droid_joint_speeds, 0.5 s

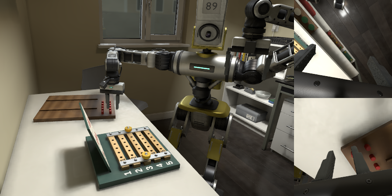R joints 89 90 -89 125 -90 90 16, 318 -369 74, 1 0 -100, 34 -94 0, 36. L joints 149 48 -109 111 -45 101 -119, 317 191 321, 0 0 -100, 0 100 0, 110. Torso joints 287. Base. Camera 1116 202 486, -84 -41 -35, -45 89 4

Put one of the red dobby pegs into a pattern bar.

[-0.04, 0.22, 0.02, 0.02, -0.01, -0.02, -0.73, 0.68, 0.00, 0.00, 0.00, 0.00, 0.00, 0.00, 0.00, 0.00, 0.000, 0.000, 0.000, 0.000]
